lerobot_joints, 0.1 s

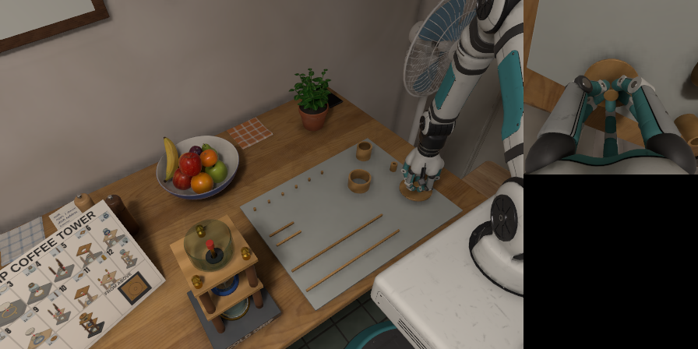R joints 36 53 111 0 16 -18, 427 -269 44, 0 0 -100, 95 -31 0, 18, tips 0 -16 146, 15 -5 147, 10 14 147, -11 14 147, -16 -5 147. Torso joints 778. Base. Camera -6 464 949, 62 -29 -73, -51 -85 -10
{"j1.pos": 36.3, "j2.pos": 53.4, "j3.pos": 110.8, "j4.pos": -0.1, "j5.pos": 15.9, "j6.pos": -17.9, "grip.pos": 11, "thumb_x.pos": 0.0, "thumb_y.pos": -15.6, "thumb_z.pos": 146.2, "index_x.pos": 15.4, "index_y.pos": -5.0, "index_z.pos": 146.9, "middle_x.pos": 10.3, "middle_y.pos": 14.2, "middle_z.pos": 146.5, "ring_x.pos": -10.5, "ring_y.pos": 14.1, "ring_z.pos": 146.5, "little_x.pos": -15.6, "little_y.pos": -4.9, "little_z.pos": 146.9, "t1.pos": 777.9, "forward.pos": 0.0, "left.pos": 0.0, "turn_left.pos": 0.0}

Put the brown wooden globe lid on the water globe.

{"j1.pos": 34.7, "j2.pos": 49.0, "j3.pos": 114.4, "j4.pos": -0.1, "j5.pos": 16.6, "j6.pos": -16.3, "grip.pos": 2, "thumb_x.pos": 0.0, "thumb_y.pos": -1.4, "thumb_z.pos": 137.7, "index_x.pos": -6.0, "index_y.pos": 2.1, "index_z.pos": 132.5, "middle_x.pos": -2.9, "middle_y.pos": -3.8, "middle_z.pos": 132.8, "ring_x.pos": 2.7, "ring_y.pos": -3.9, "ring_z.pos": 132.8, "little_x.pos": 5.9, "little_y.pos": 2.1, "little_z.pos": 132.5, "t1.pos": 778.1, "forward.pos": 0.0, "left.pos": 0.0, "turn_left.pos": 0.0}
